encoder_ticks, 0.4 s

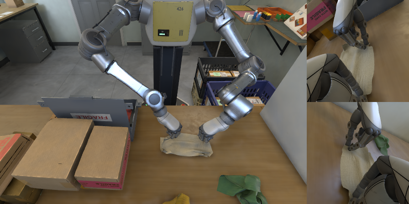R joints 78 37 -110 95 36 -22 61, 639 3 14, 1 1 -100, 59 81 1, 0, tips 17 43 132, 18 58 133, 7 48 68, -11 47 60. L joints 39 39 -41 92 71 -63 -28, 657 159 15, 0 -1 -100, -36 93 -1, 0, tips 17 -42 133, 18 -59 134, 7 -48 68, -11 -46 61. Torso joints 698. Base. Camera 1099 -71 682, -72 -3 -69, -3 100 -1
2932,2466,802,3129,2454,1801,2740,0,17,43,132,18,58,133,7,48,68,-11,47,60,2489,2491,1579,3099,2860,1336,1726,0,17,-42,133,18,-59,134,7,-48,68,-11,-46,61,698,0,0,2048

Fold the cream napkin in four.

2940,2470,800,3135,2460,1800,2739,0,17,52,129,19,51,131,7,48,68,-11,47,60,2492,2495,1581,3106,2862,1330,1731,0,17,-51,130,19,-51,131,7,-48,69,-12,-46,61,698,0,0,2048
